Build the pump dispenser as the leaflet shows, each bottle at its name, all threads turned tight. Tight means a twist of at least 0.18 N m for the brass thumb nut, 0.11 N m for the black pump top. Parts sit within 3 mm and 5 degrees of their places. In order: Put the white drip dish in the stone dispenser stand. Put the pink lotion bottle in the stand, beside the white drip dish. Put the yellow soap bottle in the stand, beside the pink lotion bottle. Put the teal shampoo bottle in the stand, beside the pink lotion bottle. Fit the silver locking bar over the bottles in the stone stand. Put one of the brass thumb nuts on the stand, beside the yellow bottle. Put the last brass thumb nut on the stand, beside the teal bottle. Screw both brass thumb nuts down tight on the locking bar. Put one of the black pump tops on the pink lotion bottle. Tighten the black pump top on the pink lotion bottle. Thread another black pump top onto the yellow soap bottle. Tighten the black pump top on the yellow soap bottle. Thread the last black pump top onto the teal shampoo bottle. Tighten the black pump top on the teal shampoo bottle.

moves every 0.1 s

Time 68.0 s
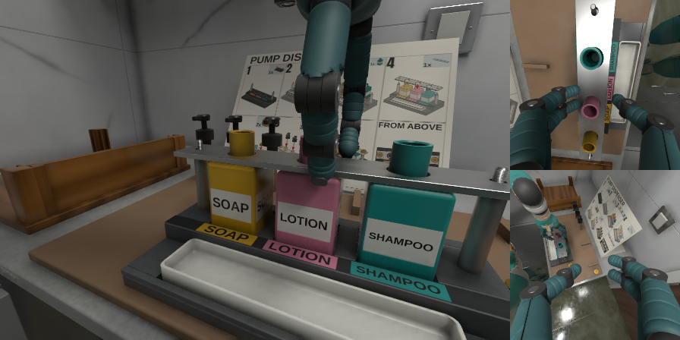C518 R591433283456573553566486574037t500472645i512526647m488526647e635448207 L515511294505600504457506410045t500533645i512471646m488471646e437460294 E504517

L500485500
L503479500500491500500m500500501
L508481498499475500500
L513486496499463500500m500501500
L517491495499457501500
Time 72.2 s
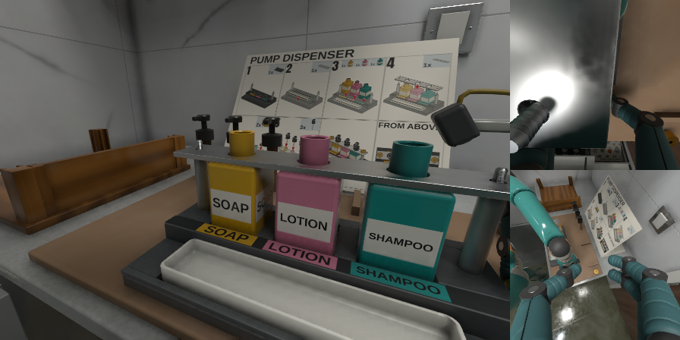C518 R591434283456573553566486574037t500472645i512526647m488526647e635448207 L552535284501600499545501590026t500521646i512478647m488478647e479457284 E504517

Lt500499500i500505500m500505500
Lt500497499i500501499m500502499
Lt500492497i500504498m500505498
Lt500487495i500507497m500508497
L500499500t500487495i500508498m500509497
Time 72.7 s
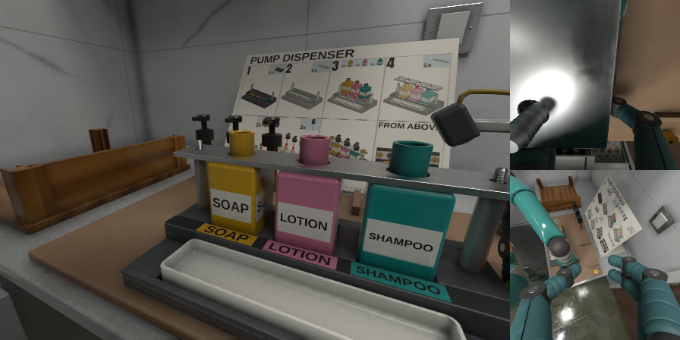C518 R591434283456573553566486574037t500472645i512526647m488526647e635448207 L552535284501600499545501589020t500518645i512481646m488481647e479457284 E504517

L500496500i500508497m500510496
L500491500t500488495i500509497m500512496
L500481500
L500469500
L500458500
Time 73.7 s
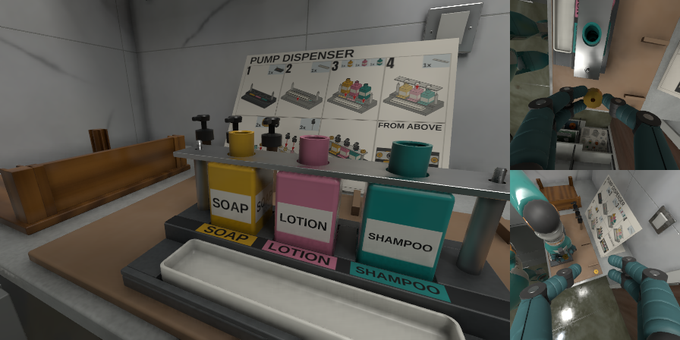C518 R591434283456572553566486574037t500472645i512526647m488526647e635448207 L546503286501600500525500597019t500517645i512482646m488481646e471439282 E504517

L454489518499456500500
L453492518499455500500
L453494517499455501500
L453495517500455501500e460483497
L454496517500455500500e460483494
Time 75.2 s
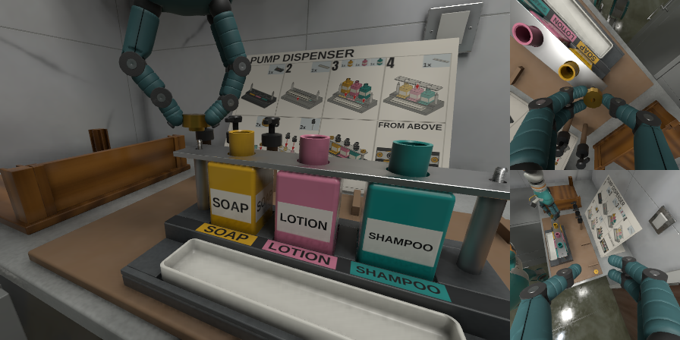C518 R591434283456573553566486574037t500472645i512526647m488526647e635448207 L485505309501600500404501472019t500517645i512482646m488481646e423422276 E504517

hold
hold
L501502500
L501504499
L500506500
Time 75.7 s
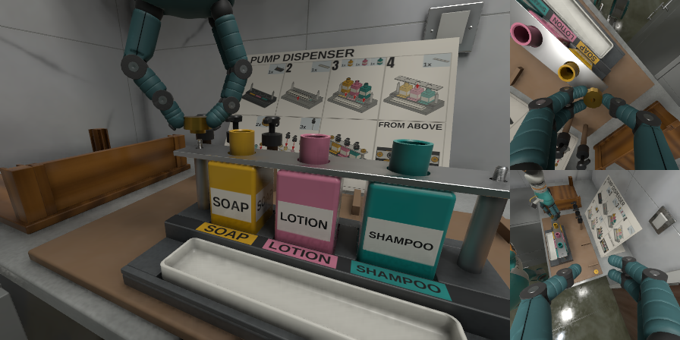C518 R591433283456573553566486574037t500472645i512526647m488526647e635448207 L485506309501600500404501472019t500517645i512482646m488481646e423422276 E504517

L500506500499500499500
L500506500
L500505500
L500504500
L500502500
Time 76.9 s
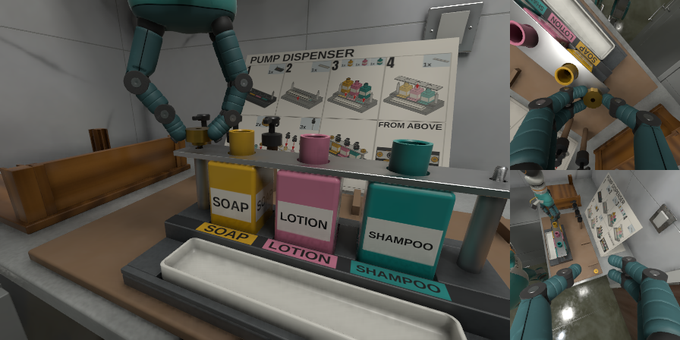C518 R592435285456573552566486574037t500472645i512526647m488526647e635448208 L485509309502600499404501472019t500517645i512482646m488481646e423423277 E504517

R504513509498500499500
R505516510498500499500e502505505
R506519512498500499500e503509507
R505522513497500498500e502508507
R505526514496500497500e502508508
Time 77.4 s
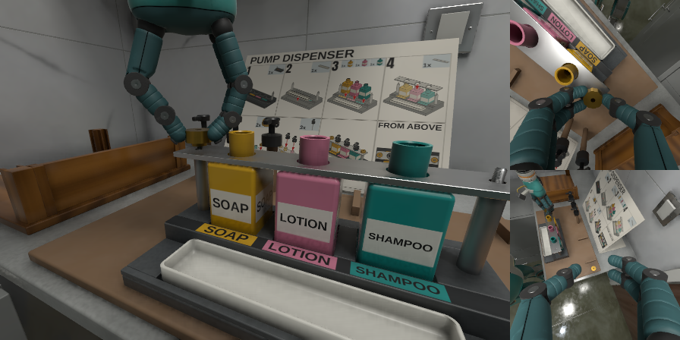C518 R594443290457576550565488575037t500472645i512526647m488526647e636451210 L485509309502600499404501472019t500517645i512482646m488481646e423423277 E504517

R504527515496499497500e502509510
R502529516496497497500e501507511 Li500509498m500513496
R501534517496497497500e501508511
R500534516496497496500
R498535516495496495500e500507514
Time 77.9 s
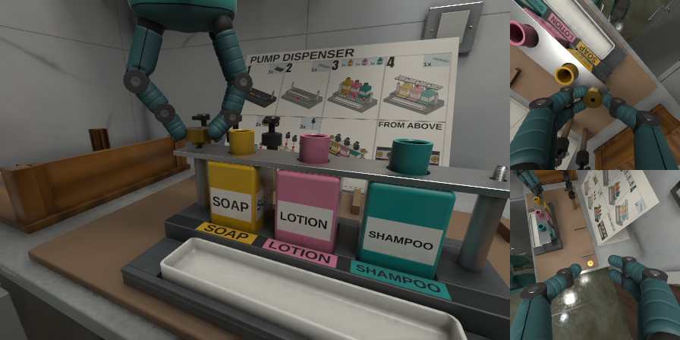C518 R596461299461582541561490578037t500472645i512526647m488526647e637456216 L485509309502600499404501472019t500517645i512482646m488481646e423423277 E504517

R495538515495495495500e500509515
R494538514495494495500e500507515
R493539513495494494500e498507516
R491539512495493493500e497505518 Lt500489496i500508498m500511496
R489538510495492493500e496501517
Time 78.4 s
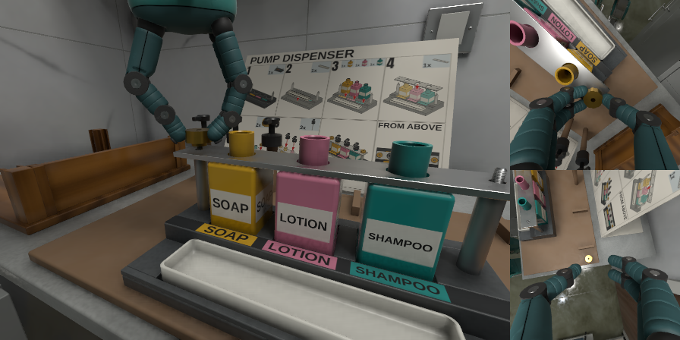C518 R593483306466590528551492586037t500472645i512526647m488526647e636460225 L485509309502600499404501472019t500517645i512482646m488481646e423423277 E504517

R489538507495491493500e496502516
R490536506495491492500e495500517
R490535504495491492500e495500516
R490533502495491492500e494500517
R491530501496491492500e494498515
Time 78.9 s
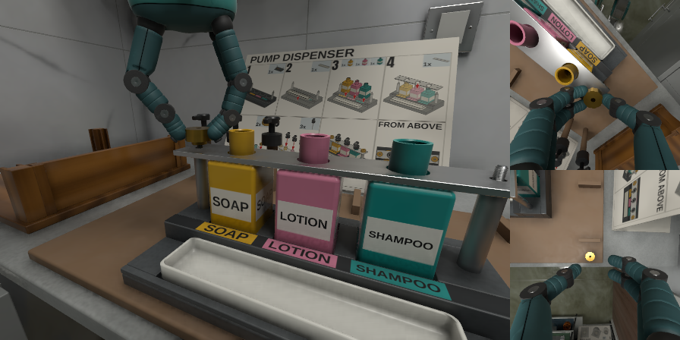C518 R587502309476596514535495594037t500472645i512526647m488526647e633460234 L485509309502600499404501472019t500518645i512482646m488481646e423423277 E504517

R493528501496491492500e494498514
R494525499496492492500e494497513
R495522499497492492500e494494511
R497521498497492492500e494496511
R499517498497493493500e495496509
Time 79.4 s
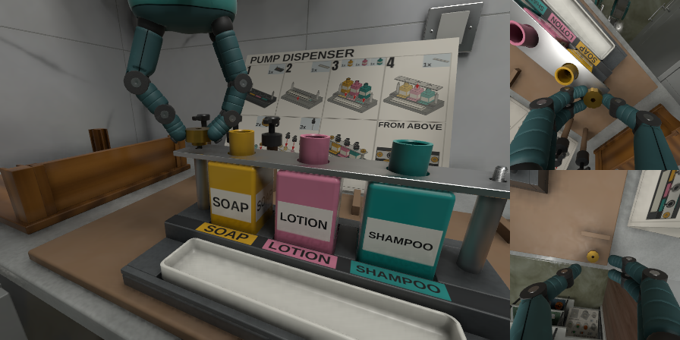C518 R585516308490599505519497598037t500472645i512526647m488526647e629458241 L485509309502600499404501472019t500518645i512482646m488481646e423423277 E504517

R499515497498494494500e495496508
R500513498498495495500e495497508
R500509498498496496500e496496506
R500508498498496497500e497497504
R500505499499497497500e498498503
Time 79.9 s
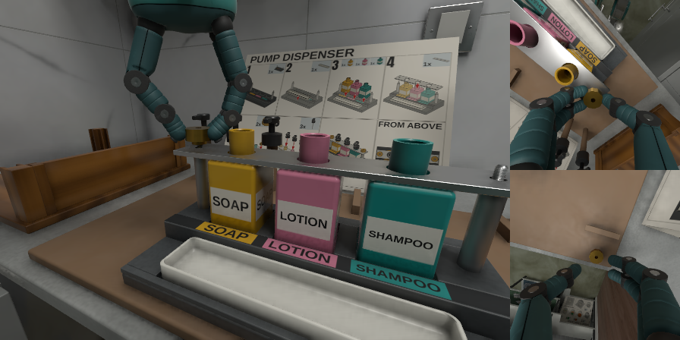C518 R585522307498600500509500600037t500472645i512526647m488526647e627456245 L485509309502600499404501472019t500517645i512482646m488481646e423423277 E504517

R501503500
hold
hold
hold
R500508500
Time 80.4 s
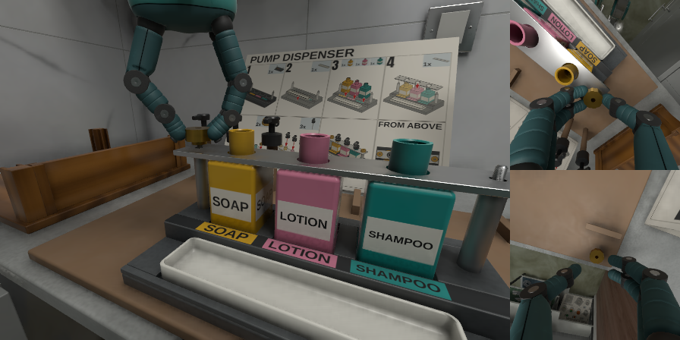C518 R585523307500600500508500600037t500472645i512526647m488526647e627456246 L485509309502600499404501472019t500518645i512482646m488481646e423423277 E504517

R500517501
R499522501
R499520501
R500517501
R500512501
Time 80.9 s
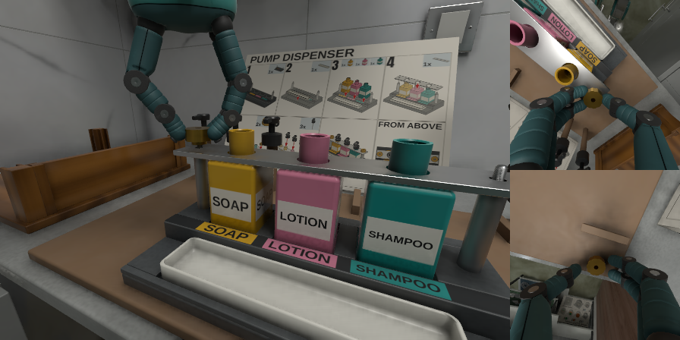C518 R585533307500600500508500600037t500472645i512526647m488526647e627460247 L485509309502600499404501472019t500518645i512482646m488481646e423423277 E504517

R500507500
hold
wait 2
Rt500508500i500495500m500495500
Rt500511500
Rt500505500i500495500m500495500
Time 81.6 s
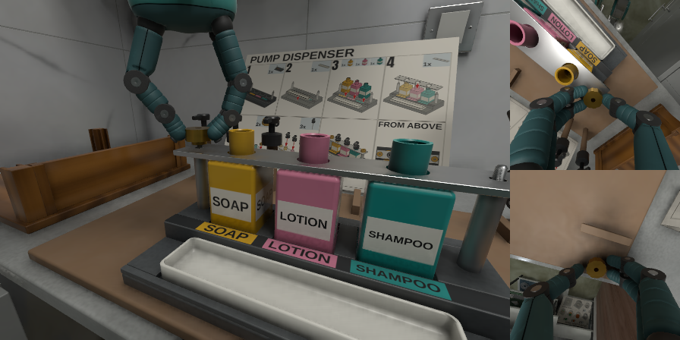C518 R585535307500600500508500600029t500478645i512523647m488523647e627461247 L485509309502600499404501472019t500518645i512482646m488481646e423423277 E504517

Rt500505500i500495500m500495500
Rt500500501i500495500m500495500
Rt500503499i500498499m500498499
Rt500510497i500493498m500494498
Rt500516493i500490496m500490496
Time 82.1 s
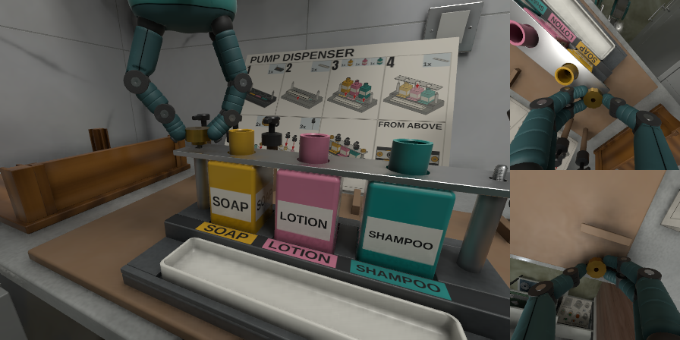C518 R585535307500600500508500600021t500481645i512520647m488519646e627461247 L485509309502600499404501472019t500518645i512482646m488481646e423423277 E504517

R499497500t500514494
R499493500t500513495i500488496m500490497
R499488500500492500500t500511496
R497485499500479500500
R493483497500467500500e499492499
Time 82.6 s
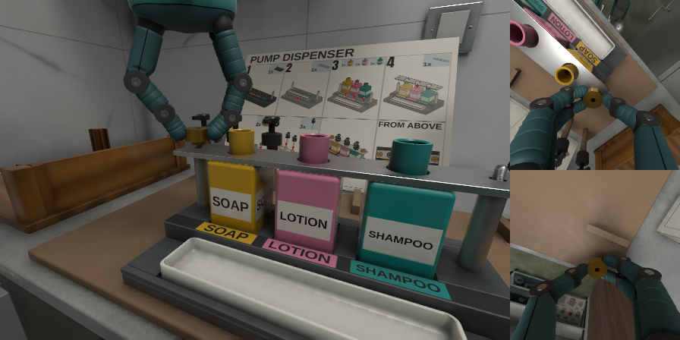C518 R584530307500600500494500600019t500483645i512519646m488518646e627459247 L485509309502600499404501472019t500518645i512482646m488481646e423423277 E504517

R489482495500459500500e498491500
R486482494499455500500i500490497m500492498
R484483493499454500500t500511496
R482484492500454501500
R481485492500454501500t500510496
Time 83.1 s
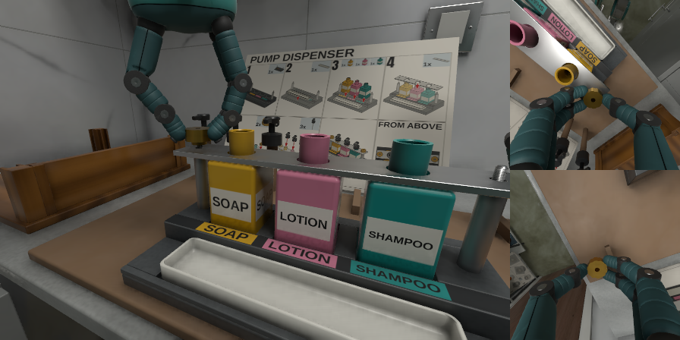C518 R577521303500600500423500563019t500483645i512519647m488518646e626456247 L485509309502600499404501472019t500518645i512482646m488481646e423423277 E504517

R481486492499454500500i500491497m500493497e495495506 Lt500490497i500508497m500510497
R481487492499454500500e495494506
R480488491500453500500t500509497e495496506
R480489491500453501500m500493498e495498506
R480488492500454501500e494498507
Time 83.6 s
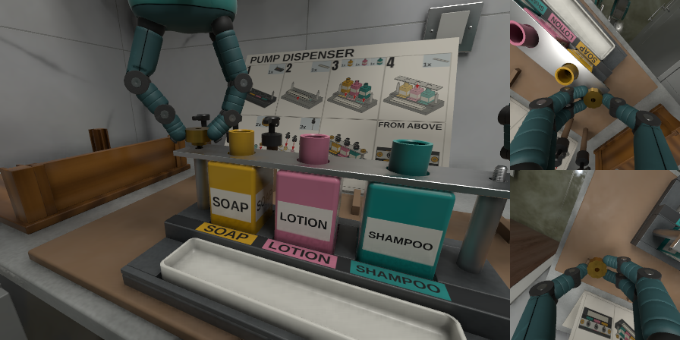C518 R566514298500600500402500481019t500483645i512519646m488518646e623454250 L485509309502600499404501472019t500518645i512482646m488481646e423423277 E504517

R480489491499454500500t500511496i500490497e493498509
R480490491499454500500e493499510
R479490491500454501500e492499510
R479490491500454501500e492499510
R479490491500454500500t500510496i500491497e491498511
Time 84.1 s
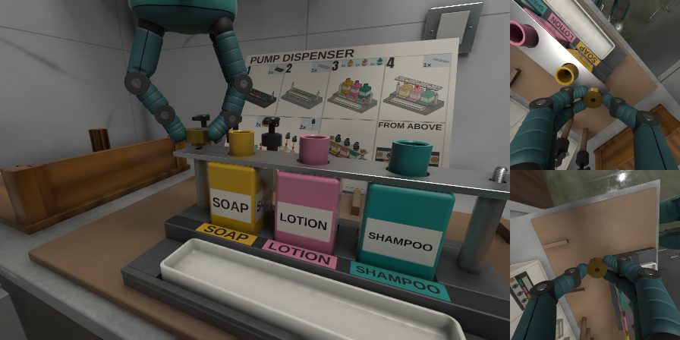C518 R555508293500600500451500413019t500483645i512519646m488518646e619453255 L485509309502600499404501472019t500518645i512482646m488481646e423423277 E504517

R479492491500454500500 Li500507498
R479492491500454500500
R479492490499454500500
R478494490499454500500e488500513
R480498492500458501500
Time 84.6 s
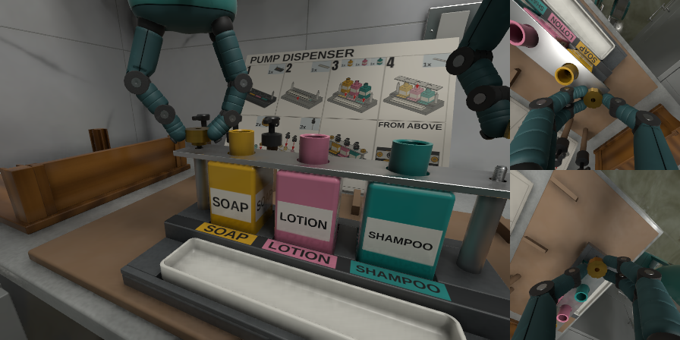C518 R543504288500600500535500406019t500483645i512519646m488518646e613454263 L485509309502600499404501472019t500518645i512482646m488481646e423423277 E504517

R485502494500466501500
R491504496500478500500
R497502498500490500500
hold
R500500500
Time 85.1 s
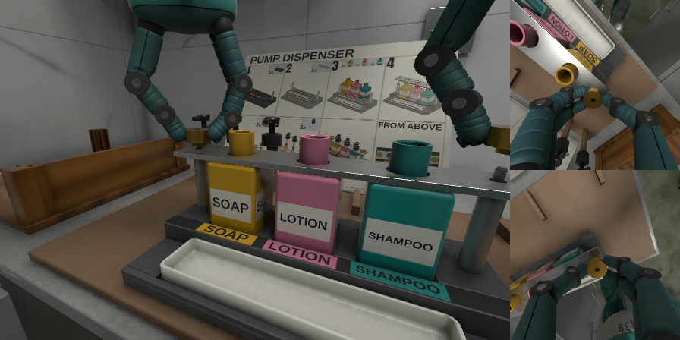C518 R539505286500600500566500425019t500483645i512519646m488518646e611455265 L485509309502600499404501472019t500518645i512482646m488481646e423423277 E504517

hold
R499501501
R499503500
R499505500500501501500
R499506500
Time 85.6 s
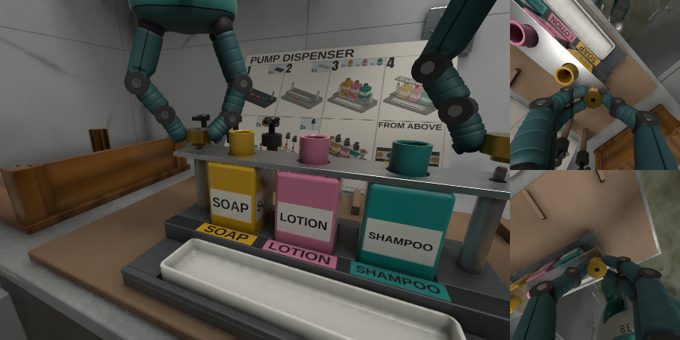C518 R539507286499600500565501424019t500483645i512519646m488518646e611456266 L485509309502600499404501472019t500518645i512482646m488481646e423423277 E504517

R500506500
R499505500500500501500
R500504500
R500503500
hold
hold
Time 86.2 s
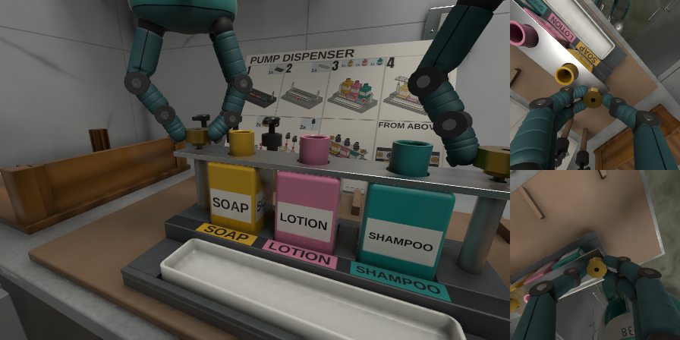C518 R539509286498600500565501424019t500482645i512519646m488517646e611458265 L485509309502600499404501472019t500518645i512482646m488481646e423423277 E504517

R501500500500523500500 L499501501500523500500
R501500500500547500500e501492497 L499501501500546500500
R501501500499556500500 L500501501501554500500
R501500500499557500500 L500501501501555500500
R501500499499557500500e501491497 L500501500500556500500e494511505
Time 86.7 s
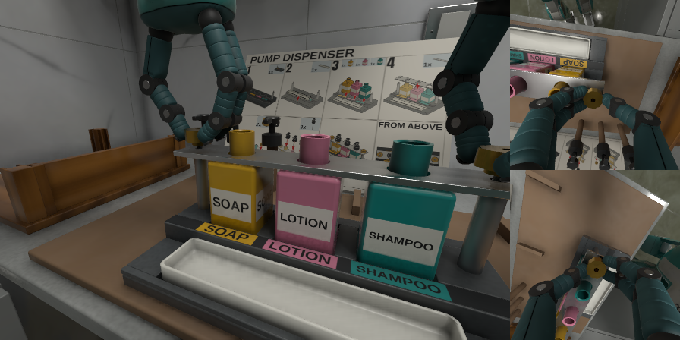C518 R539509286498600500495500400019t500482645i512519646m488517646e612455264 L485509309501600499410502544019t500518645i512482646m488481646e420428280 E504517

R501501499499557500500 L500501500500556500500
R501500498499556500500 L501501500500555500500
R501500498499556500500 L501501500500555499500
R500501498499557500500e499491497 L501501499500556499500
R500500498499557500500 L501501499501556500500
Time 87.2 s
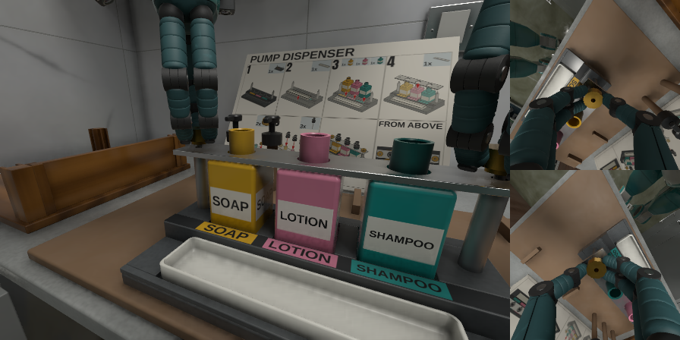C518 R539508286498600501411499455019t500482645i512518646m488517646e612450263 L486509310502600498491502600019t500518645i512482646m488481646e417435283 E504517

R500500498499557500500 L501501499501555500500t500491497i500506498m500509497
R499500498499557500500 L501501499500555500500e499509504
R499500498499556500500t500512495 L500501498500556500500
R499500498499556501500e498491497 L500501498500556499500
R498500498499557501500 L500501498500555499500
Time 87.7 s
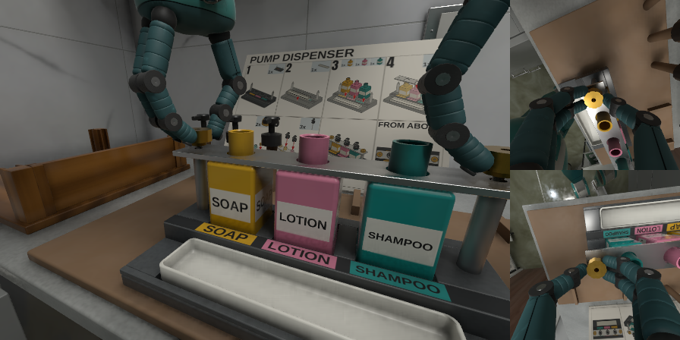C518 R540509286498600500417498556019t500482645i512519646m488517646e611447262 L486509309501600498580500559019t500518645i512482646m488482646e416440285 E504517

R498500498499557500500 L500501498500555500500
R498500499499556500500i500491497e497492499 L500501498500556500500t500489496e499508503
R498500499499556500500t500512496m500493498 L500501498500556500500
R498500499499556500500 L499501498500555499500
R498500500499556500500i500490497e497491498 L499501498500555499500
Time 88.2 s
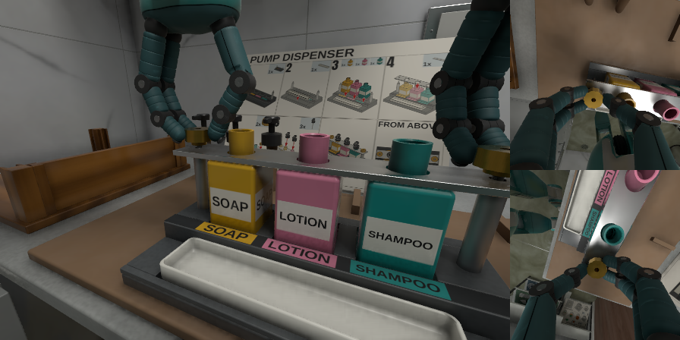C518 R539509285498600500507500600019t500482645i512519646m488517646e610443261 L486509309501600498593498463019t500518645i512482646m488482646e415445286 E504517

R498500501500557500500 L499502498501556500500
R498500501500557500500 L499501498501556500500
R498501501499556500500 L499501499500555500500e498507501
R499500501499552500500i500491497m500494498 L498501499500555500500t500489496i500508498
R499500501500533500500 L498501499500556500500
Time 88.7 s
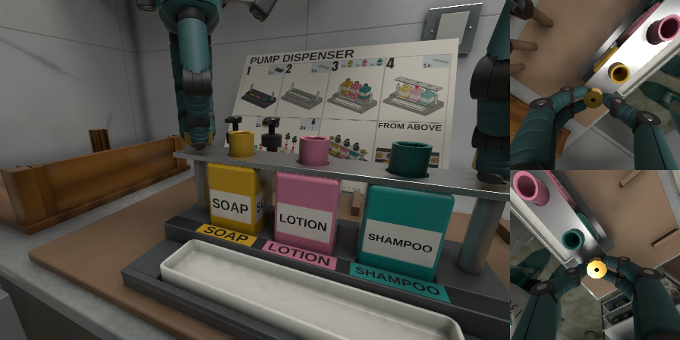C518 R539509285498600500589501545019t500482645i512519646m488517646e609439260 L486509309501600499516499401019t500518645i512482646m488482646e414450287 E504517

R499501501500512500500t500511496i500492498 L499502499500552500500
L499501500500532500500
L499501500500512500500
Rt500510496
hold
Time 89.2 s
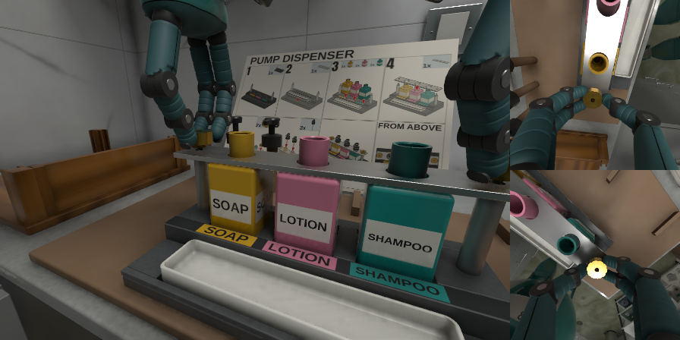C518 R538509285498600500594501535019t500482645i512519646m488518646e609439260 L486509309501600499467500406019t500517645i512482646m488481646e414452288 E504517

R500500501t500508497i500494498m500496499 L500501500499499500500t500492497i500506498m500508498
R500499500500495500500t500503499i500498499m500499499 L500499500499494500500t500497499i500502499m500503499
R500497500500486500500t500499500i500501500m500501500 L500498500500486500500t500501500i500499500m500499500e500493499
R500496500500469500500t500498500i500502500m500502500e502500499 L500497500500468500500t500502500i500498500m500498500
R501495500501454500500t500497500i500503500m500503500e502502499 L500496500500451500500t500503500i500497500m500497500
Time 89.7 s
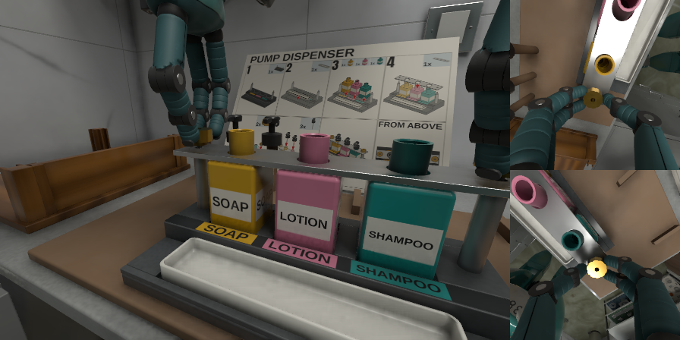C518 R539508285498600500583501556022t500481645i512521647m488519646e609439260 L486508308501600499491499400022t500519645i512480646m488479646e414450287 E504517

R501496500501447501500t500496500i500504500m500504500e503504499 L500496500500444500500t500504500i500496500m500497500
R501500500500445500500i500502500 L501500500499442500500m500499500
R501500500501444500500t500497500 L502500501499442500500t500503500i500499500m500499500
R501499500501444500500t500498500 L501498501500442501500e503489497
R501500500500445500500 L500500500500442501500t500502500
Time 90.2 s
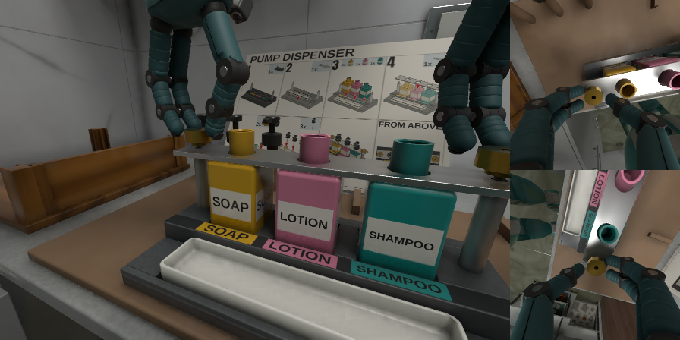C518 R539507285498600501495499600030t500476645i512524647m488523646e611443260 L486507309501600498583498445030t500524645i512477646m488477646e415445286 E504517

R501500500501445500500t500499500m500501500 L501500500500442500500i500499500
R501500500501444500500e502506501 L500501501499442500500m500499500e502490497
R501500501501444500500 L500500502500442500500
R500499501501445500500 L500499501500442501500
R500500501500445500500e500507503 L500500500499442500500
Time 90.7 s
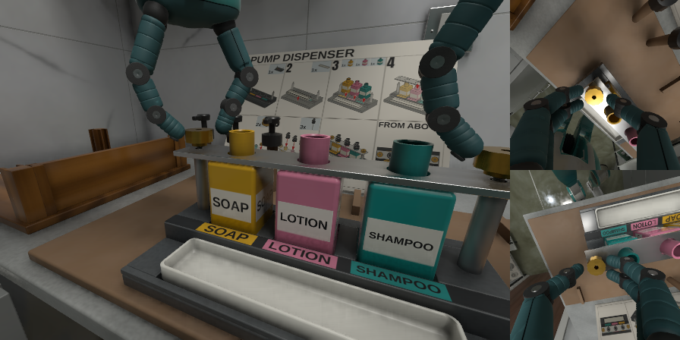C518 R539506285498600501412498547032t500475646i512524647m488524646e612447261 L486507309501600499588500548032t500525645i512476646m488476646e416440285 E504517

R501500501500444500500 L499499501500442500500
R500500501501444500500 L499500501500442500500e503487495
R500500501501445500500 L499500500499442500500
R500499501501445500500e500505502 L499500500499442500500
R499499501501445500500 L499499500499442501500
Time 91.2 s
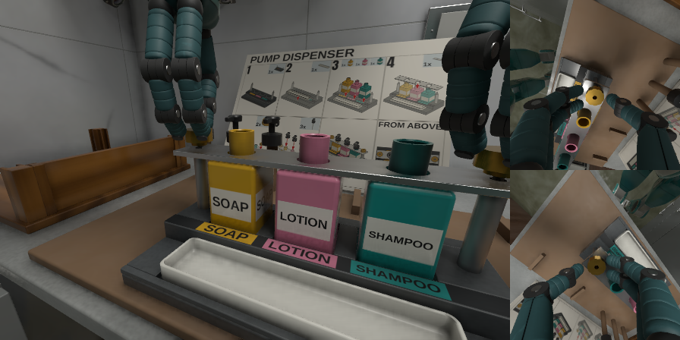C518 R540506286498600500415498448032t500475646i512524647m488524646e612451263 L486507309502600498499502600032t500525645i512476646m488476646e417434282 E504517

R499500500501444500500 L499499500500442501500
R500500500501444500500 L500500500500441500500
R500499501501445500500e500505502 L500500499500442500500e506486493
R499499500501445500500 L499501499499442500500
R499500500501444500500 L499502499499442500500
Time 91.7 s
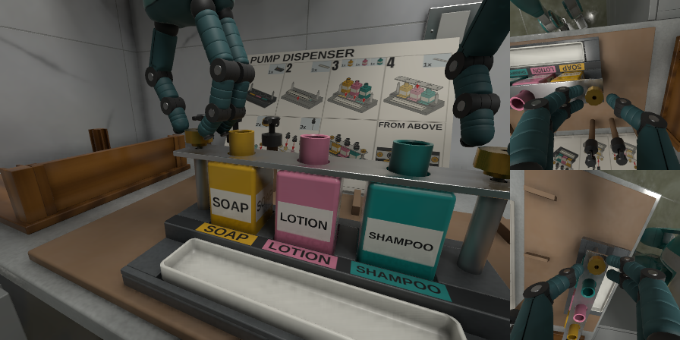C518 R539506286498600501502501400032t500475646i512524647m488524646e612454264 L486507309502600499411502545032t500525645i512476646m488476646e420427279 E504517

R499501500501444500500e499507503 L500503499499442500500
R499501500501445500500 L500503499500446501500e511487494
R500503499501445500500 L500502499500466501500
R500503499501448500500 L500501499500488500500
R500503500500467500500
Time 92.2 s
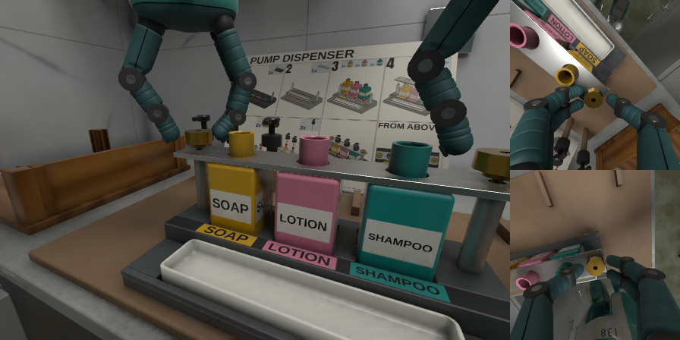C518 R539507286498600501586502449032t500475646i512524647m488524646e611459265 L486509308501600499404501473032t500525645i512476646m488476646e424423277 E504517

L500500501
hold
hold
R500501499t500504500i500496500m500496500 Lt500496500i500503500m500504500
R499502499500500499500t500505500i500495500 Lt500495500i500504500m500505500
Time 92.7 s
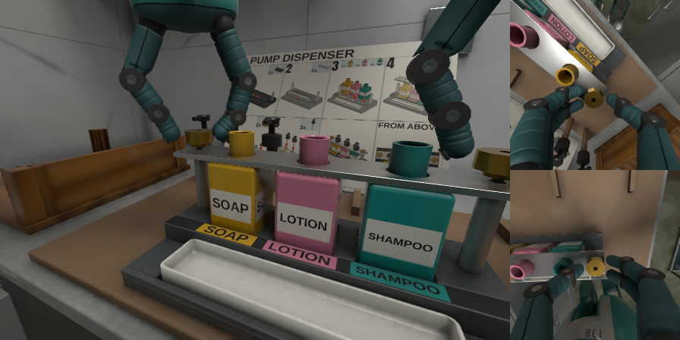C518 R539507286498600500591502458030t500476646i512523647m488523646e611460266 L486509309501600499404501473031t500524645i512476646m488476646e424423277 E504517

Rt500505500i500495500m500496500
Rt500504500i500495500m500496500 Lt500495500i500504500m500505500
Rt500501500i500499500m500500501 Lt500497500i500504500m500500501
Rt500507497i500495498m500496499 Lt500499500i500499500m500501500
Rt500513495i500491497m500492497 Lt500493497i500504499m500506498
Rt500514494i500490496m500491496 Lt500487495i500508497m500511496
Ri500490497m500491497 Lt500489495
